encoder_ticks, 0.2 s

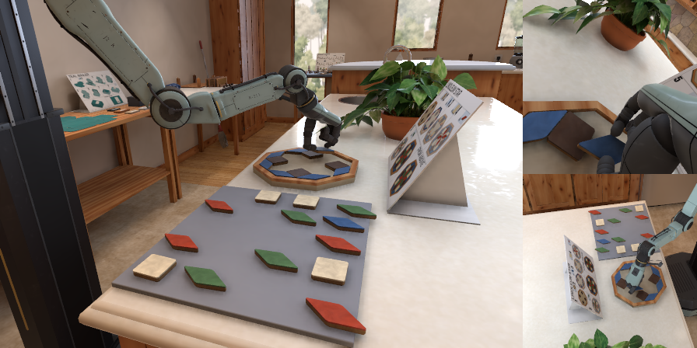R joints -28 28 78 6 -69 -10, 658 354 967, -1 -1 -100, 79 61 -1, 19, tips 22 30 129, 23 82 131, 8 54 76, -13 52 67. Torso joints 772. Base. Camera 692 -722 1297, -20 91 -36, 98 20 -3
1727,2362,2933,2113,1257,1938,19,22,30,129,23,82,131,8,54,76,-13,52,67,772,0,0,2048

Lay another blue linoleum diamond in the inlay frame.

1697,2413,2838,2093,1310,1971,4,22,36,128,24,75,128,8,54,76,-13,52,67,772,0,0,2048
